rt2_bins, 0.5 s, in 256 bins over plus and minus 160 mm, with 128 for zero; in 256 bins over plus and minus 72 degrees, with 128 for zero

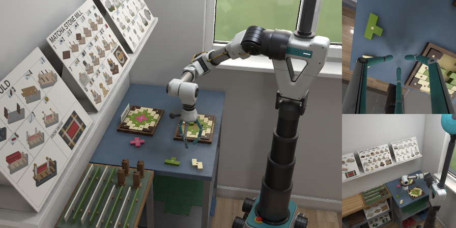R 266 -411 926, 0 1 -100, -99 -15 0, 40, tips 0 -27 199, 22 13 199, -23 13 199. Base. Camera 1788 285 2198, -74 -39 -55, -46 89 0

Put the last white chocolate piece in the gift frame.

0 176 182 123 127 129 94 196 128 128 128 128 128 128 128 128 128 128 128 128
